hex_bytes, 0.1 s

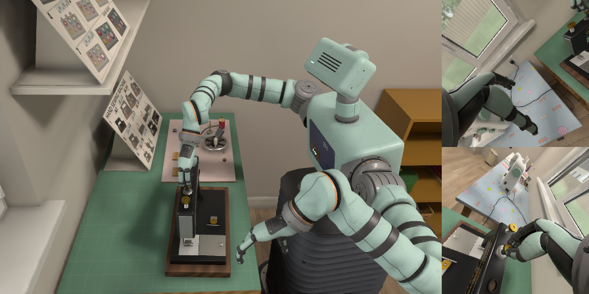R -75 696 775, 0 100 1, -30 1 -96, 6, tips 13 30 105, 20 48 105, 5 48 105. L 108 623 473, 0 100 0, 98 0 18, 81, tips 13 10 103, 18 -89 104, 3 -90 105. Base. Camera 966, 2 59 81, 100 -3 0

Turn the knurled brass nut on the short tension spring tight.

8097FB8027FE808AA6EBA800800800800800800800800800800800800800800800000800800800800800800800800800800800800
